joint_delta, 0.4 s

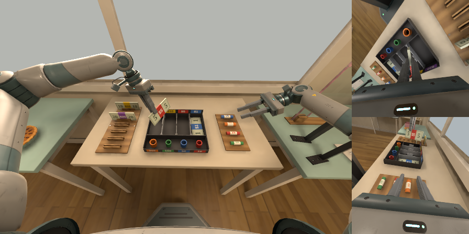R joints 60 65 -64 77 -41 79 -88, 600 -366 121, 1 87 -50, 100 -1 0, 44. L joints 91 40 -87 105 106 -79 32, 570 115 162, -10 -34 -94, 51 79 -34, 7. Torso joints 677. Base. Head 0 47. Camera 136 -1 582, 68 0 -73, 0 -100 0

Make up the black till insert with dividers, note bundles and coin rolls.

R498499500499500499497500 L483423488528448623805493 T502 B500500500
